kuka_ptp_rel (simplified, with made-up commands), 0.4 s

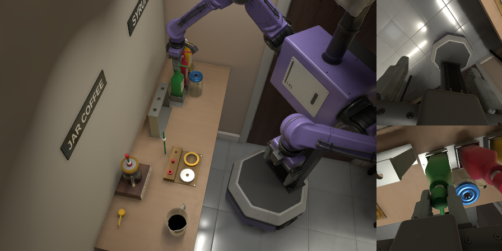R joints 147 10 -34 107 29 -48 10, 414 -482 240, 1 -1 -100, -70 -71 0, 27. L joints 156 51 44 118 96 102 -163, 406 226 410, 0 0 -100, 0 -100 0, 94. Torso joints 821. Base. Camera 872 484 1280, -27 -50 -82, -89 46 1

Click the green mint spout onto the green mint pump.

R: PTP_REL {A1 2.98, A2 -0.87, A3 -0.27, A4 1.64, A5 -1.59, A6 -0.80, A7 -2.55}
R: GRIP(16.9)
L: PTP_REL {A1 0.96, A2 1.23, A3 -0.52, A4 1.01, A5 -0.48, A6 0.30, A7 -0.11}
